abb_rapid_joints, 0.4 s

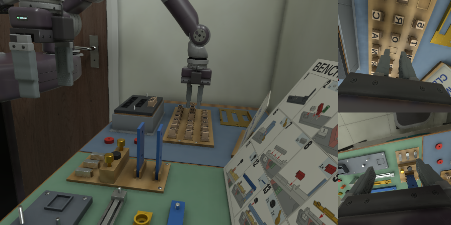R joints 10 -9 20 134 0 35 -10, 281 -226 199, 0 0 -100, -1 100 0, 94. L joints -1 44 17 78 0 42 -88, 529 177 76, -1 0 -100, 100 1 -1, 24. Torso joints 699. Base. Camera 551 -617 292, -12 95 -30, 99 15 5
T_ROB_R: MoveAbsJ [9.5,-8.8,19.9,134.3,0.0,34.6,-10.0], vmax, fine, tool0;
T_ROB_R: g_MoveTo 94.0;
T_ROB_L: MoveAbsJ [-1.5,44.0,17.0,77.8,0.0,41.8,-87.8], vmax, fine, tool0;
T_ROB_L: g_MoveTo 23.9;
Set_torso [699.1];
Set_base [0.0,0.0,0.0];

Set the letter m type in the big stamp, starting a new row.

T_ROB_R: MoveAbsJ [9.6,-8.9,19.9,134.4,0.0,34.7,-10.0], vmax, fine, tool0;
T_ROB_L: MoveAbsJ [-2.2,54.0,12.8,66.0,0.6,46.9,-87.5], vmax, fine, tool0;
Set_base [-0.2,-0.1,0.0];
